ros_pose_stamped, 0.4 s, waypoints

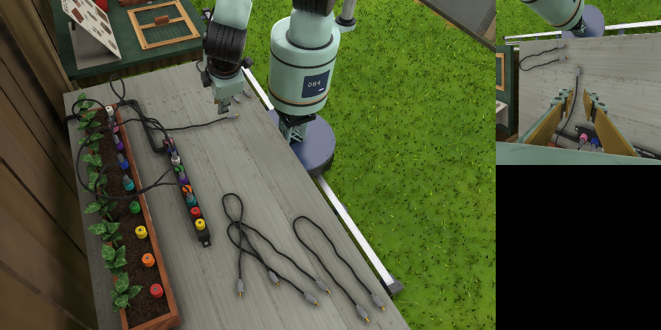R 316 -495 142, -40 5 -92, 92 -4 -40, 27. Camera 1154 -759 930, -57 24 -79, 40 92 0
pose: {position: {x: 0.3165, y: -0.4949, z: 0.1423}, orientation: {x: -0.710, y: -0.674, z: 0.128, w: 0.158}}
gripper: {position: 0.0273}

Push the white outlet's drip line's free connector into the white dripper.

pose: {position: {x: 0.2765, y: -0.4663, z: 0.1135}, orientation: {x: -0.689, y: -0.677, z: -0.095, w: 0.241}}
gripper: {position: 0.0417}
